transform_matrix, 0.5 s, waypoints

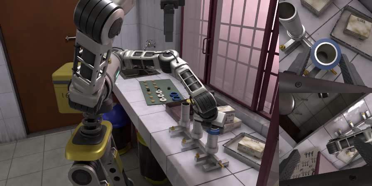R 303 -158 1396, 0 0 -100, 0 100 0, 110. L 499 -44 995, 32 49 -81, 84 -54 0, 59. Base. Camera 267 -850 1506, -7 91 -40, 100 6 -4
right matrix: -1.000 0.000 0.000 0.303 0.000 1.000 0.000 -0.158 0.000 0.000 -1.000 1.396; gripper: 0.110
left matrix: 0.435 0.842 0.320 0.499 0.681 -0.540 0.495 -0.044 0.589 0.003 -0.808 0.995; gripper: 0.059
base: 0.000 0.000 0.000

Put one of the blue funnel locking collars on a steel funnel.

right matrix: -1.000 0.000 0.000 0.303 0.000 1.000 0.000 -0.157 0.000 0.000 -1.000 1.396
left matrix: 0.444 0.842 0.307 0.499 0.692 -0.540 0.479 -0.045 0.569 0.000 -0.822 0.930; gripper: 0.048
